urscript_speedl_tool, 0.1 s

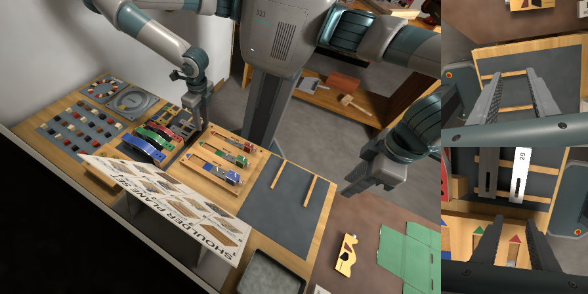R -54 590 536, 5 100 -3, 53 0 85, 38. L 363 480 224, 0 100 0, -53 0 -85, 40. Base. Camera 649, 3 81 58, 100 -3 0

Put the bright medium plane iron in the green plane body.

speedl(in_tool([0.097, -0.005, 0.027, 0.02, 0.06, 0.00]), a=5) # right
rq_move(180) # right
speedl(in_tool([0.000, 0.000, 0.000, 0.00, 0.00, 0.00]), a=5) # left
rq_move(176) # left
set_base([0.000, 0.000, 0.00])
